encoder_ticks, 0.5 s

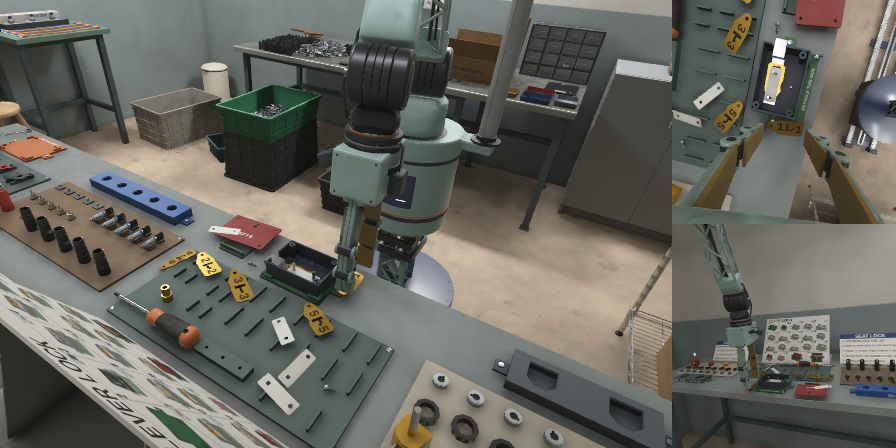R joints -14 34 115 -2 28 101, 715 166 898, 7 0 -100, -99 -9 -7, 80. Torso joints 69. Base. Camera 1242 420 1386, -72 -41 -56, -52 85 5
1888,2431,3354,2027,2364,3194,80,69,0,0,2048

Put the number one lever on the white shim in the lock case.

1887,2445,3361,2029,2337,3199,80,69,0,0,2048
